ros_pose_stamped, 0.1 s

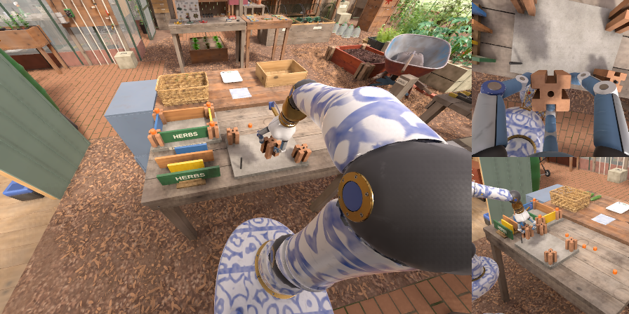R 446 -26 201, 30 10 -95, -18 -97 -16, 52, tips 0 -38 146, 33 20 147, -22 13 145. Base. Camera 16 146 642, 64 -5 -77, -7 -100 0
pose: {position: {x: 0.4455, y: -0.0263, z: 0.2006}, orientation: {x: -0.982, y: 0.100, z: -0.144, w: 0.065}}
gripper: {position: 0.0524}
thumb: {thumb_x: 0.0000, thumb_y: -0.0381, thumb_z: 0.1464}
index: {index_x: 0.0331, index_y: 0.0204, index_z: 0.1465}
middle: {middle_x: -0.0219, middle_y: 0.0132, middle_z: 0.1450}
base: {forward: 0.0000, left: 0.0000, turn_left: 0.000}

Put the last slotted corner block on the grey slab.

pose: {position: {x: 0.4457, y: -0.0265, z: 0.2017}, orientation: {x: -0.982, y: 0.100, z: -0.144, w: 0.065}}
gripper: {position: 0.0371}
thumb: {thumb_x: 0.0010, thumb_y: -0.0131, thumb_z: 0.1375}
index: {index_x: 0.0091, index_y: -0.0079, index_z: 0.1320}
middle: {middle_x: -0.0177, middle_y: 0.0101, middle_z: 0.1430}
base: {forward: -0.0062, left: 0.0391, turn_left: -0.040}
